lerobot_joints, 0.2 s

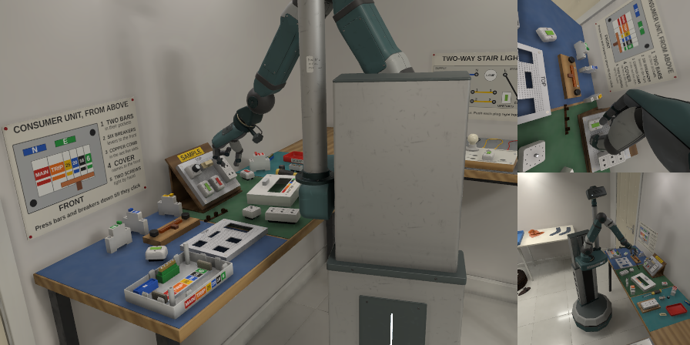R joints -73 21 125 -10 -38, 215 496 184, 41 9 -91, -22 98 0, 13, tips 15 27 124, 15 67 125, 7 43 74. Torso joints 689. Base. Camera -1033 -48 586, 89 33 -31, 32 -94 -6
{"j1.pos": -73.5, "j2.pos": 21.3, "j3.pos": 125.3, "j4.pos": -10.3, "j5.pos": -37.8, "grip.pos": 13, "thumb_x.pos": 15.0, "thumb_y.pos": 27.2, "thumb_z.pos": 124.4, "index_x.pos": 15.0, "index_y.pos": 66.5, "index_z.pos": 125.2, "middle_x.pos": 6.5, "middle_y.pos": 43.1, "middle_z.pos": 73.6, "t1.pos": 688.8, "forward.pos": 0.0, "left.pos": 0.0, "turn_left.pos": 0.0}

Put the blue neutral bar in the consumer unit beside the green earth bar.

{"j1.pos": -73.6, "j2.pos": 21.3, "j3.pos": 125.3, "j4.pos": -10.2, "j5.pos": -37.7, "grip.pos": 13, "thumb_x.pos": 15.0, "thumb_y.pos": 27.2, "thumb_z.pos": 124.5, "index_x.pos": 15.6, "index_y.pos": 65.6, "index_z.pos": 125.1, "middle_x.pos": 6.5, "middle_y.pos": 43.2, "middle_z.pos": 73.2, "t1.pos": 688.8, "forward.pos": 50.0, "left.pos": -0.8, "turn_left.pos": -1.7}
